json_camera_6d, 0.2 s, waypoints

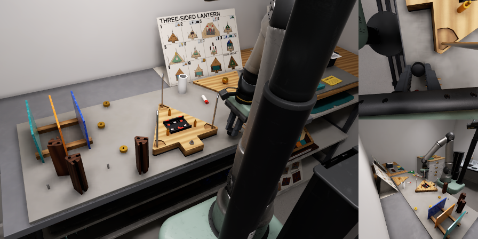R 182 35 927, -21 80 56, -44 -59 68, 24. Base. Camera 660, 6 -77 -63
{"arm": {"position": [0.182, 0.035, 0.927], "rotation": [-0.870, 0.105, -0.481, -0.445, -0.586, 0.677], "gripper": 0.024}, "base": [0.000, 0.000, 0.000]}

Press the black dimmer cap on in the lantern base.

{"arm": {"position": [0.171, 0.037, 0.883], "rotation": [-0.760, 0.220, -0.612, -0.621, -0.523, 0.584], "gripper": 0.016}, "base": [0.000, 0.000, 0.000]}
